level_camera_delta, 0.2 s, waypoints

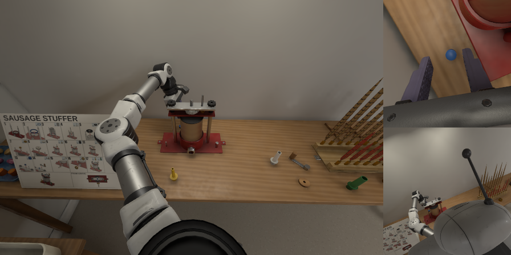R -55 511 619, 30 95 -9, -28 0 -96, 41. Base. Camera 615, 0 70 71, 100 0 0

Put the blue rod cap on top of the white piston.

R500532500500500500500 B500500500
